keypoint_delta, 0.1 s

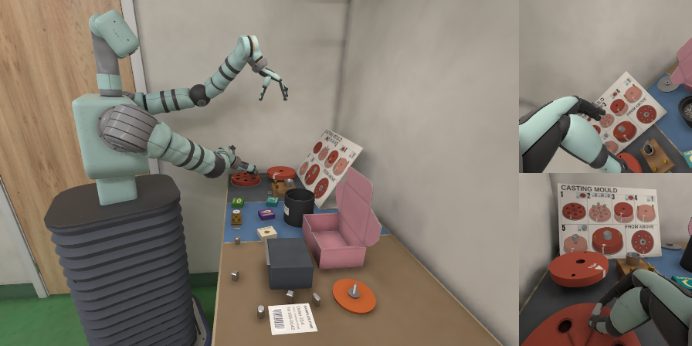R -30 453 1164, 27 74 62, 91 1 -41, 10, tips 12 22 105, 13 53 105, 6 37 54. L 54 67 993, 0 100 0, -99 0 -16, 81, tips 13 10 103, 18 -89 104, 3 -90 105. Base. Camera 509, 0 36 93, 100 0 0

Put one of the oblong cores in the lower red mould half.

R500501500510499496492498504t501507499i501492498m500500500 L500500500500500500500500500 B500500500
